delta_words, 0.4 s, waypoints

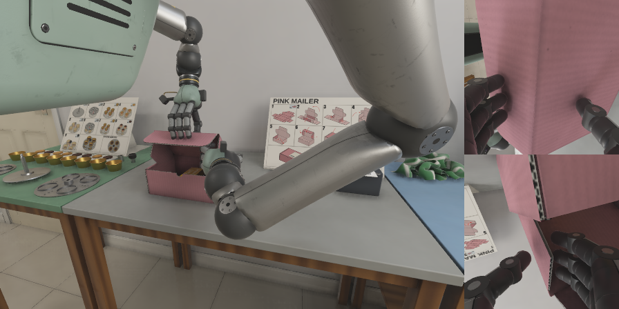R -39 203 633, -9 6 99, -99 -10 -8, 23, tips 0 -21 145, 23 19 147, 0 20 147, -23 23 146. L -130 156 673, 0 93 -37, 28 35 89, 80, tips 0 49 145, 23 -50 147, 0 -48 147, -23 -48 147. Base. Camera 1121, -1 31 95, 100 2 0

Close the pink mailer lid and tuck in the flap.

R left 4 up 1 near 20 tipnear 1 ccw 6 tipright 2 open 1t500500500i500500500m500501500r500503500 L down 1 tipaway 1 open 1t500500500i500505501m500500500r500500500 B500500500
